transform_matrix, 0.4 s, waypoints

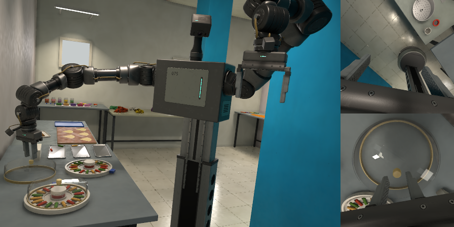R 513 -580 99, -12 -1 -99, 15 -99 0, 36. L 488 403 486, 0 0 -100, 0 -100 0, 110. Base. Camera 1261 544 509, -87 -47 -13, -49 87 9
right matrix: 0.981 0.151 -0.119 0.513 0.150 -0.989 -0.014 -0.580 -0.120 -0.004 -0.993 0.099; gripper: 0.036
left matrix: 1.000 -0.001 0.000 0.488 -0.001 -1.000 0.000 0.403 0.000 0.000 -1.000 0.486; gripper: 0.110
base: 0.000 0.000 0.000

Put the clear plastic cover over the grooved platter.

right matrix: 0.981 0.151 -0.120 0.511 0.151 -0.988 -0.015 -0.581 -0.121 -0.004 -0.993 0.072
left matrix: 1.000 -0.001 -0.001 0.488 -0.001 -1.000 0.000 0.403 -0.001 0.000 -1.000 0.486
